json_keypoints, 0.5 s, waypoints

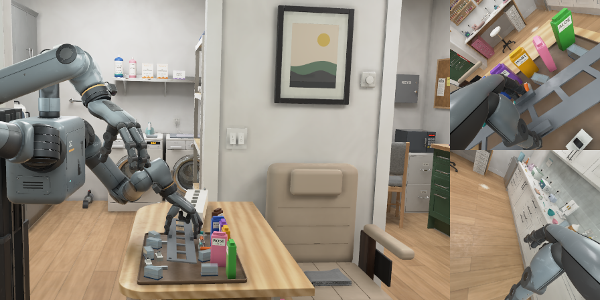R 349 -453 1260, 0 1 -100, 83 -56 0, 96, tips 17 -13 122, 29 106 123, 6 107 125, -18 107 121. L 461 50 941, -12 -1 -99, -99 -7 12, 78, tips 17 -1 124, 28 -95 125, 6 -95 124, -13 -41 60. Base. Camera 520 -1507 1424, 5 99 -13, 100 -5 3
{"right": {"points": [348.8, -454.4, 1380.4, 300.7, -421.2, 1260.6, 397.2, -485.6, 1260.1], "thumb": [16.9, -12.7, 121.9], "index": [29.1, 106.0, 123.5], "middle": [5.6, 107.0, 124.6], "ring": [-18.0, 106.8, 121.1]}, "left": {"points": [474.8, 50.7, 1060.2, 412.1, 46.2, 946.8, 509.1, 53.0, 935.2], "thumb": [16.5, -0.9, 123.8], "index": [28.0, -95.2, 125.1], "middle": [5.6, -95.5, 124.4], "ring": [-13.3, -40.6, 59.5]}, "base": [0.0, 0.0, 0.000]}

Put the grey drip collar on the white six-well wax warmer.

{"right": {"points": [348.7, -454.1, 1380.4, 300.6, -421.0, 1260.7, 397.1, -485.3, 1260.2], "thumb": [16.8, -12.7, 121.9]}, "left": {"points": [509.2, 158.2, 1133.5, 456.4, 155.3, 1018.0, 539.0, 158.4, 1010.1], "thumb": [18.0, -27.7, 123.1], "index": [27.1, -82.5, 126.0], "middle": [5.6, -79.9, 123.5], "ring": [-13.3, -42.0, 56.9]}, "base": [-0.2, 0.0, 0.000]}
